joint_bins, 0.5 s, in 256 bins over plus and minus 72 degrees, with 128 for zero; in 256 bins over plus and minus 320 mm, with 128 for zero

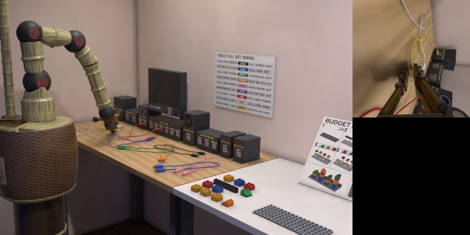R joints 1 -6 95 71 118 47 -72, 564 165 828, 56 63 -54, 34 42 84, 13. Torso joints 245. Base. Camera -859 -1937 1451, 66 72 -21, 74 -68 0

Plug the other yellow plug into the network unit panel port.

130 127 127 131 127 129 127 54 130 128 128 128
